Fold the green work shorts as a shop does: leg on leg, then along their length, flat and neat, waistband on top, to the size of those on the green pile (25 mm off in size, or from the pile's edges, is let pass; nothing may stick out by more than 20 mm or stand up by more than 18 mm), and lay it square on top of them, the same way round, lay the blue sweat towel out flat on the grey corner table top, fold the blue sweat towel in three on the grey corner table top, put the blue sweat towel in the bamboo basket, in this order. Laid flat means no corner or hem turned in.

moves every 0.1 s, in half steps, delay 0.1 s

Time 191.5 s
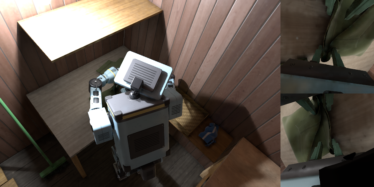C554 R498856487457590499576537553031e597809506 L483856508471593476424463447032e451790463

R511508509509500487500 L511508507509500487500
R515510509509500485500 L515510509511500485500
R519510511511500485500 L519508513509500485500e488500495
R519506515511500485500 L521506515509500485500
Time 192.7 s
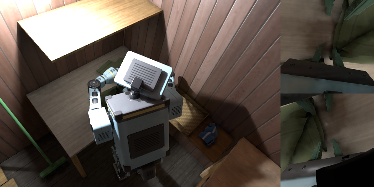C554 R510858495479597515582509557031e596803508 L496858516495600492418491443032e449792462

R504458504502500496500e495470510 L504458502
R496444496504500496500e483464513 L494444496502500496500
R487438489504500496500e469466512 L485436491502500496500
R481436485e463466511 L479436487502500498500
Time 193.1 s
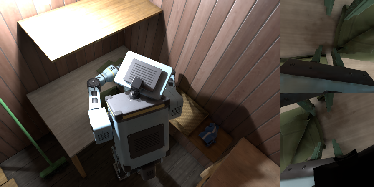C554 R511849496482597517582505557031e594798510 L497849517498600494418495443032e447788462

R479442485500500498500 L479442485502500498500
R481454487 L481452487e471470492
R487472491 L487470491
R494484494 L494484494
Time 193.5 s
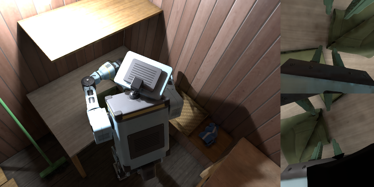C554 R507836493483597518582504557031e587791512 L492837514499600496418497443032e439782461

R496494498
R498498500 L498498500
hold
hold
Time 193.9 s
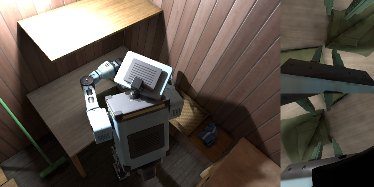C554 R506834492483597518582504557031e585790512 L491835513499600495418497443032e438780460

R498500500500502500500 L492498501
R496500498 L480498499
R494500496498506498500 L462496499
R490502495494508496503 L444494498502500500504
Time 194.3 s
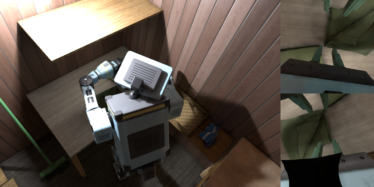C554 R505834492484597518583504556031e585790512 L488834513499600495418496443032e437780460

R483502493492510497500 L429490495504500500500
R479502493494512496500 L421490494504500498505
R475502494494514496500 L419490488e439490466
R473504494492514495503 L421492484502500500500
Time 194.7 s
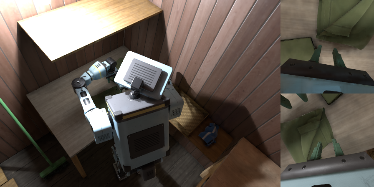C554 R501834491488598514588504548034e580791512 L472832512500600498418499443037e425780454

R470504494492514495500 L422494478
R466504494492514497500 L424496469502500500503
R463508493492516499500 L427498461
R461508493492520501500 L431500455502500500500
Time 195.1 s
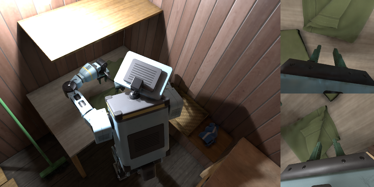C554 R494836489492599508593504538037e571792511 L455831506500600500418500443040e412779445

R456512495494524500500 L434500451e446496440
R452516497494526500503 L436500448e449494437
R448520498494526502500 L436500448e456498439
R444524498494524502500 L436504446498500500503e457500435
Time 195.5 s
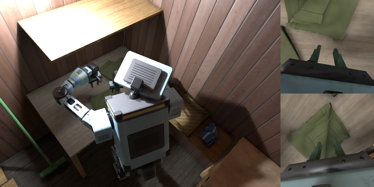C554 R484839488493600505598506520040e562794509 L440831495500600501418500443040e400779432

R440526498494524502500 L438502446
R440528500494524502500 L440502446
R444526500496522502500 L446504450
R452522499496518502500e465504480 L455504457
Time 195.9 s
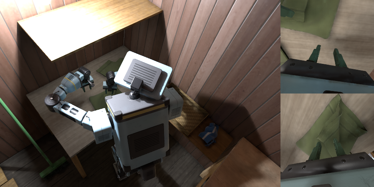C554 R471845488493600502600507501040e552798504 L427831483500600500418500443043e391779417

R466516500498512502500 L468502470
R480510501498508502500 L481502483
R490506501 L491502493
hold
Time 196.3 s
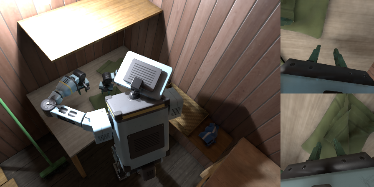C554 R465848488492600500599508492040e545799501 L420832477500600500418500443043e387779408

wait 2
R500504500500500500505
R500512500
R498522500500500498500
R496530500
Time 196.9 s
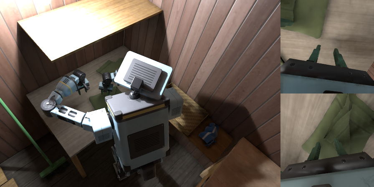C554 R464849488491600500599509492045e545800500 L420832477500600500418500443043e387779408

R498532500500500498500
R500530500
R500524500
R500516500
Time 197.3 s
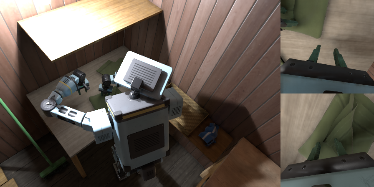C554 R464856488493600500599507492045e544803499 L420832477500600500418500443043e387779408

R498510500
R500506500
hold
R500502500
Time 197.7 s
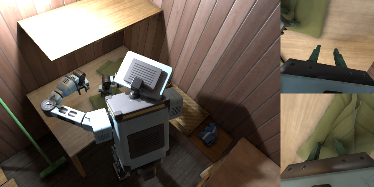C554 R464858488493600500599507492045e544804498 L420832477500600500418500443043e387779408

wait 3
R500502500500500500490
R504502500500500500490
R508502499500500500490
R508500499500500500493
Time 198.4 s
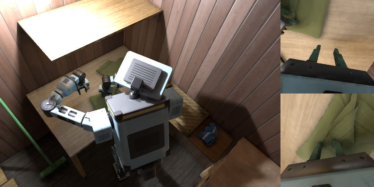C554 R464859488493600500599507492035e545804498 L420832477500600500418500443043e387779408

R508502499500500500490
R508502499500500500492
R510502501500500500490
R510500499
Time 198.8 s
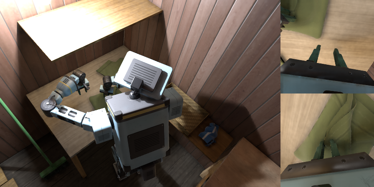C554 R466859488493600500599507492021e546805499 L420832477500600500418500443043e387779408

R508500499500500500493
R508502499
R506502500
hold
